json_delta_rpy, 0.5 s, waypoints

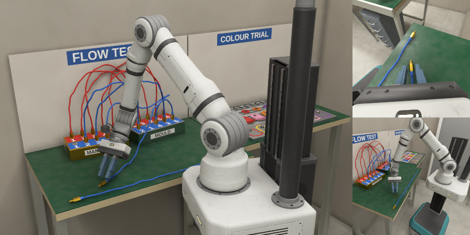R 406 -282 837, 45 49 -75, 74 -67 1, 21. Base. Camera 451 1033 1532, -22 -91 -35, -97 24 -2

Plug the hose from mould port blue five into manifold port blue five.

{"arm": {"position": {"x": 0.5, "y": 1.9, "z": -22.0}, "rotation": {"roll": -0.1, "pitch": 0.3, "yaw": -0.6}}, "base": {"forward": 0.4, "left": 0.0, "turn_left": 0.0}}
